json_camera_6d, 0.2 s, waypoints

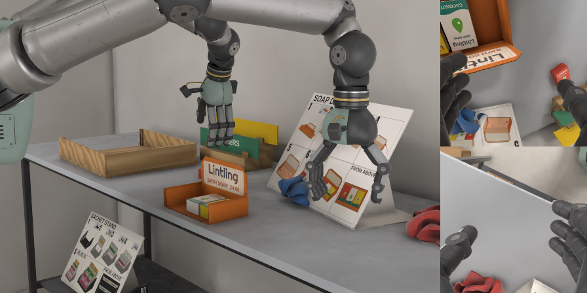R 219 77 1079, 0 98 18, -92 -7 39, 79, tips 0 -49 145, 23 48 147, 0 48 147, -23 47 147. L -27 -44 1578, -15 84 52, -40 -53 75, 96, tips 0 57 145, 23 -56 147, 0 -56 147, -23 -56 147. Base. Camera 453, 0 -98 -19
{"right": {"position": [0.219, 0.077, 1.079], "rotation": [-0.400, 0.167, -0.901, -0.917, -0.073, 0.393], "gripper": 0.079, "thumb": [0.000, -0.049, 0.145], "index": [0.023, 0.048, 0.147], "middle": [0.000, 0.048, 0.147], "ring": [-0.023, 0.047, 0.147]}, "left": {"position": [-0.027, -0.044, 1.578], "rotation": [-0.902, 0.097, -0.420, -0.404, -0.528, 0.746], "gripper": 0.096, "thumb": [0.000, 0.057, 0.145], "index": [0.023, -0.056, 0.147], "middle": [0.000, -0.056, 0.147], "ring": [-0.023, -0.056, 0.147]}, "base": [0.000, 0.000, 0.000]}

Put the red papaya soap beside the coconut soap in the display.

{"right": {"position": [0.219, 0.077, 1.080], "rotation": [-0.409, 0.165, -0.898, -0.913, -0.074, 0.402], "gripper": 0.080, "thumb": [0.000, -0.049, 0.145], "index": [0.023, 0.048, 0.147], "middle": [0.000, 0.048, 0.147], "ring": [-0.023, 0.048, 0.147]}, "left": {"position": [-0.027, -0.038, 1.650], "rotation": [-0.380, 0.203, -0.903, -0.898, -0.315, 0.307], "gripper": 0.096, "thumb": [0.000, 0.057, 0.145], "index": [0.023, -0.056, 0.147], "middle": [0.000, -0.056, 0.147], "ring": [-0.023, -0.056, 0.147]}, "base": [0.000, 0.000, 0.000]}
